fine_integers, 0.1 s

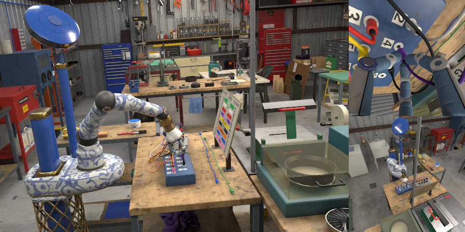R 561 -32 1010, 38 -1 -92, 92 2 38, 7, tips 0 -19 147, 8 1 143, -8 1 142. Base. Camera 471 -1662 1685, 3 96 -27, 100 -6 -7
56059,-3178,101013,19828,20233,3870,704,0,-1854,14731,798,80,14261,-798,58,14239,0,0,0

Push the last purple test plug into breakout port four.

56069,-3179,100536,19806,20237,3892,866,0,-1741,14656,-979,-241,13172,1054,-268,13092,1,-1,0
